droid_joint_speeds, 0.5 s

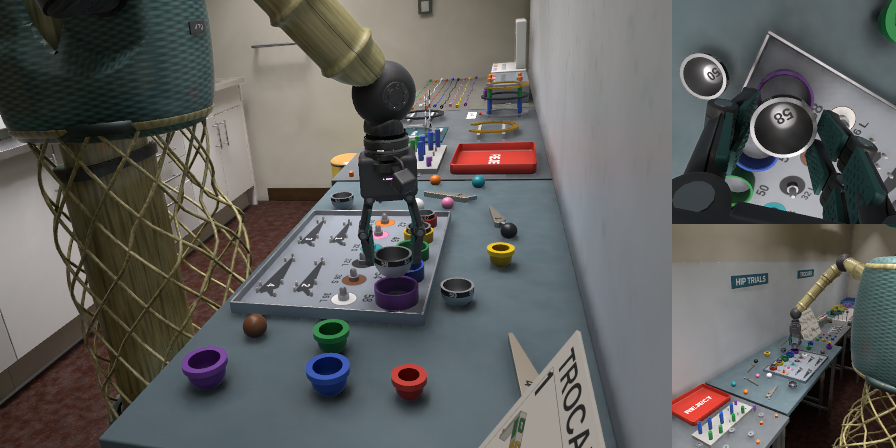R joints 115 42 24 99 -72 -41 113, 717 -383 94, -1 0 -100, -97 -26 0, 55. Torso joints 821. Base. Camera 919 -1125 431, -34 87 -35, 94 33 -9

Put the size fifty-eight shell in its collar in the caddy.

[-0.03, 0.01, 0.00, -0.04, 0.02, 0.00, -0.05, 0.59, 0.000, 0.000, 0.000, 0.000]
